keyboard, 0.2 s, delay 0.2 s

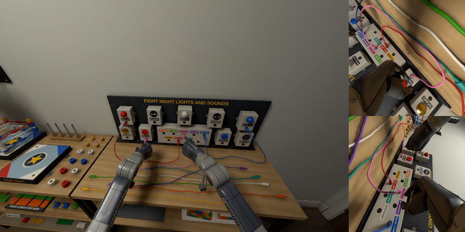R 92 495 476, 23 36 90, -95 -13 30, 8, tips 15 31 125, 15 63 126, 6 44 74, -10 40 66, -21 39 59. L -195 543 501, -53 29 80, -84 -33 -43, 7, tips 15 -31 125, 15 -63 125, 7 -43 74, -10 -40 66, -21 -39 60. Base. Camera 626, 0 54 84, 100 0 0

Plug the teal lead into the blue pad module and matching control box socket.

R> d29 s17 e4 j3 L> a8 r1 s13 i1 q7 l3
